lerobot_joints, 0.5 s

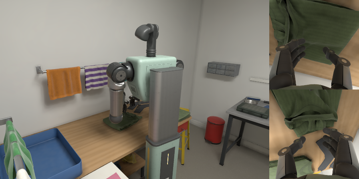R joints 2 5 -22 116 19 -105 -9, 470 -127 899, 18 7 -98, 96 22 19, 50, tips 0 -34 145, 23 33 146, 0 33 146, -23 33 146. L joints 9 0 -33 104 20 -110 -51, 453 39 881, 2 -5 -100, -42 91 -5, 50, tips 0 34 145, 23 -33 147, 0 -33 147, -23 -33 147. Torso joints 834. Base. Camera -829 637 1550, 82 -48 -30, -50 -86 1
{"right_j1.pos": 1.8, "right_j2.pos": 5.0, "right_j3.pos": -22.0, "right_j4.pos": 115.6, "right_j5.pos": 19.2, "right_j6.pos": -104.9, "right_j7.pos": -8.8, "right_grip.pos": 39, "right_thumb_x.pos": 0.0, "right_thumb_y.pos": -34.1, "right_thumb_z.pos": 145.0, "right_index_x.pos": 23.0, "right_index_y.pos": 32.9, "right_index_z.pos": 146.4, "right_middle_x.pos": 0.0, "right_middle_y.pos": 33.1, "right_middle_z.pos": 146.5, "right_ring_x.pos": -23.0, "right_ring_y.pos": 32.7, "right_ring_z.pos": 146.5, "left_j1.pos": 9.0, "left_j2.pos": 0.2, "left_j3.pos": -32.9, "left_j4.pos": 104.3, "left_j5.pos": 19.6, "left_j6.pos": -110.4, "left_j7.pos": -50.8, "left_grip.pos": 39, "left_thumb_x.pos": 0.0, "left_thumb_y.pos": 34.4, "left_thumb_z.pos": 145.0, "left_index_x.pos": 23.0, "left_index_y.pos": -33.0, "left_index_z.pos": 146.8, "left_middle_x.pos": 0.0, "left_middle_y.pos": -32.8, "left_middle_z.pos": 146.7, "left_ring_x.pos": -23.0, "left_ring_y.pos": -33.1, "left_ring_z.pos": 147.0, "t1.pos": 834.4, "forward.pos": 0.0, "left.pos": 0.0, "turn_left.pos": 0.0}

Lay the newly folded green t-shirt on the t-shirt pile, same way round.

{"right_j1.pos": -2.1, "right_j2.pos": 11.1, "right_j3.pos": -36.8, "right_j4.pos": 122.4, "right_j5.pos": 17.4, "right_j6.pos": -102.8, "right_j7.pos": 4.1, "right_grip.pos": 45, "right_thumb_x.pos": 0.0, "right_thumb_y.pos": -38.0, "right_thumb_z.pos": 144.9, "right_index_x.pos": 23.0, "right_index_y.pos": 36.5, "right_index_z.pos": 146.4, "right_middle_x.pos": 0.0, "right_middle_y.pos": 35.7, "right_middle_z.pos": 146.4, "right_ring_x.pos": -23.0, "right_ring_y.pos": 35.6, "right_ring_z.pos": 146.4, "left_j1.pos": 5.1, "left_j2.pos": -0.8, "left_j3.pos": -18.1, "left_j4.pos": 105.6, "left_j5.pos": 17.3, "left_j6.pos": -107.9, "left_j7.pos": -66.2, "left_grip.pos": 45, "left_thumb_x.pos": 0.0, "left_thumb_y.pos": 37.9, "left_thumb_z.pos": 144.9, "left_index_x.pos": 23.0, "left_index_y.pos": -35.7, "left_index_z.pos": 146.8, "left_middle_x.pos": 0.0, "left_middle_y.pos": -35.4, "left_middle_z.pos": 146.7, "left_ring_x.pos": -23.0, "left_ring_y.pos": -35.6, "left_ring_z.pos": 147.0, "t1.pos": 834.4, "forward.pos": 0.1, "left.pos": -0.2, "turn_left.pos": 0.0}
